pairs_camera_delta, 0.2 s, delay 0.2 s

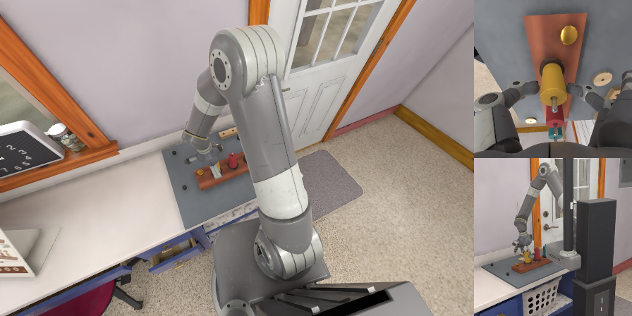R -104 41 907, 15 46 87, -36 -80 49, 46, tips 0 -36 158, 30 123 158, 0 34 160, -30 125 157. Base. Head -15 56. Camera 1661, 0 -57 -82

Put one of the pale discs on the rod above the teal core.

position x=+0 y=-26 z=-37 grip=+1 thumb thumb_x=+0 thumb_y=+0 thumb_z=+0 index index_x=+0 index_y=+0 index_z=+0 middle middle_x=+0 middle_y=+0 middle_z=+0 ring ring_x=+0 ring_y=-1 ring_z=+1 | base forward=+0 left=+0 turn_left=+0.0 | head pan=+0.1 tilt=+0.0
